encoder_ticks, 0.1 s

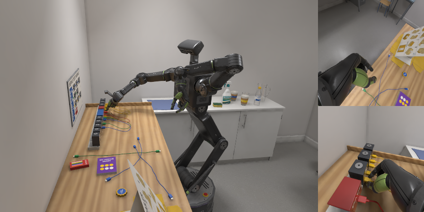R joints 72 50 -93 78 36 -90 159, 567 -471 54, 47 -22 -86, -35 -93 5, 1, tips 13 35 124, 16 57 126, 6 45 63, -10 43 55, -22 42 51. L joints -6 130 21 133 98 -88 -160, 372 368 329, 69 10 -71, 56 -70 44, 8, tips 14 -31 125, 16 -63 126, 7 -43 74, -10 -40 66, -22 -40 59. Torso joints 439. Base. Camera 965 1379 781, -41 -84 -35, -90 43 3
2868,2613,985,2937,2453,1021,3856,1,13,35,124,16,57,126,6,45,63,-10,43,55,-22,42,51,1981,3522,2291,3558,3159,1049,232,8,14,-31,125,16,-63,126,7,-43,74,-10,-40,66,-22,-40,59,439,0,0,2048

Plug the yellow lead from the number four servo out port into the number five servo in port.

2866,2623,984,2958,2451,1016,3862,0,18,60,114,21,31,113,6,45,63,-10,43,55,-22,42,51,1986,3520,2289,3561,3159,1047,232,8,15,-31,125,16,-63,125,7,-44,73,-10,-41,66,-21,-40,59,439,0,0,2048
